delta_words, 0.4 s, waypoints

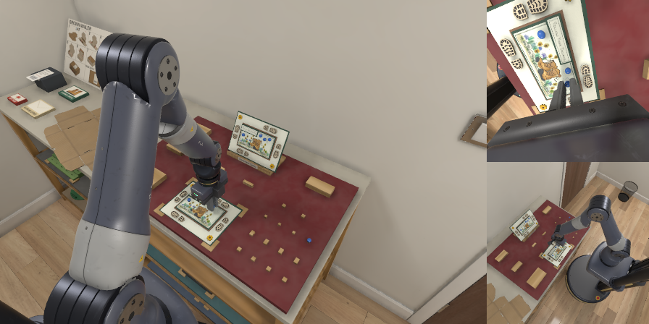R -104 710 549, 0 100 0, 59 0 81, 11. Base. Camera 764, -1 69 72, 100 1 0

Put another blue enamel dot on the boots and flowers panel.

R left 1 down 12 away 1 close 3 B500500500
